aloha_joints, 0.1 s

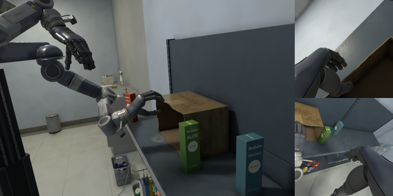R joints -2 113 -63 85 71 -116 79, 423 66 399, 0 0 -100, 100 0 0, 96, tips 15 -12 123, 21 106 124, 4 106 125, -13 107 122, -28 104 102. L joints 50 52 -105 87 -64 -91 92, 595 312 194, 69 69 -21, -28 -1 -96, 40, tips 15 -19 124, 21 -74 125, 4 -74 126, -12 -75 121, -28 -77 109. Torso joints 831. Camera 984 -444 444, -49 84 -24, 87 49 -9
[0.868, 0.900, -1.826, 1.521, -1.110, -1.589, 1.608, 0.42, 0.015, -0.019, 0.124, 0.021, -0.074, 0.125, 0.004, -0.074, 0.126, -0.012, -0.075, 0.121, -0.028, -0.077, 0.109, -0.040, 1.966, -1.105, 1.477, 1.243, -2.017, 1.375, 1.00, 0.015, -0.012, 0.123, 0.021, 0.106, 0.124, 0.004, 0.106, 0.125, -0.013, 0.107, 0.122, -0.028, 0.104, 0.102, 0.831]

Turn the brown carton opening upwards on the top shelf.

[0.855, 0.917, -1.792, 1.460, -1.090, -1.548, 1.641, 0.31, 0.015, -0.024, 0.124, 0.021, -0.070, 0.125, 0.004, -0.068, 0.126, -0.013, -0.072, 0.121, -0.028, -0.073, 0.109, -0.040, 1.966, -1.106, 1.475, 1.243, -2.016, 1.374, 1.00, 0.015, -0.012, 0.123, 0.021, 0.106, 0.124, 0.004, 0.106, 0.125, -0.013, 0.107, 0.122, -0.028, 0.104, 0.102, 0.831]
